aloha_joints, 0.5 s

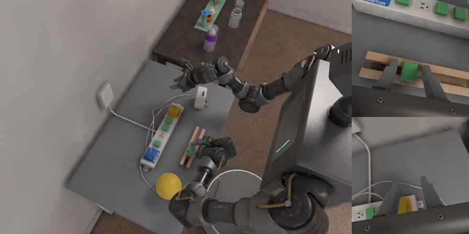R joints 20 2 1 111 -64 -87 -116, 593 -211 186, 67 0 -74, -1 -100 0, 38. L joints 43 11 -101 106 -20 -95 -60, 403 7 43, 67 0 -74, -1 -100 0, 45. Torso joints 832. Base. Camera 330 472 1176, 16 -46 -87, -92 -40 4
[0.742, 0.197, -1.755, 1.852, -0.343, -1.658, -1.053, 0.41, 0.353, 0.042, 0.021, 1.931, -1.117, -1.523, -2.023, 0.34, 0.832, 0.000, 0.000, 0.000]

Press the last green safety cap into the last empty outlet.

[0.734, 0.200, -1.740, 1.852, -0.343, -1.655, -1.067, 0.07, 0.353, 0.042, 0.021, 1.931, -1.117, -1.523, -2.023, 0.34, 0.832, 0.000, 0.000, 0.000]
